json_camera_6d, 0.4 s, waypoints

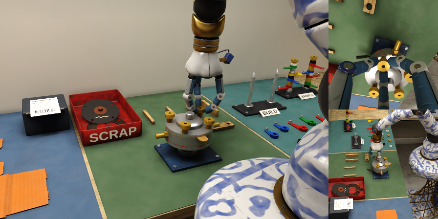R 94 -7 759, -3 91 42, 16 42 -89, 22, tips 0 -19 147, 16 10 146, -16 10 146. Base. Camera 429, 3 -91 -42
{"arm": {"position": [0.094, -0.007, 0.759], "rotation": [0.987, -0.040, 0.157, 0.159, 0.421, -0.893], "gripper": 0.022, "thumb": [0.000, -0.019, 0.147], "index": [0.016, 0.010, 0.146], "middle": [-0.016, 0.010, 0.146]}, "base": [0.000, 0.000, 0.000]}

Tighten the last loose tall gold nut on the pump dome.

{"arm": {"position": [0.094, -0.009, 0.758], "rotation": [0.659, -0.298, 0.691, 0.752, 0.299, -0.588], "gripper": 0.028, "thumb": [0.000, -0.022, 0.146], "index": [0.019, 0.011, 0.146], "middle": [-0.018, 0.012, 0.146]}, "base": [0.000, 0.000, 0.000]}
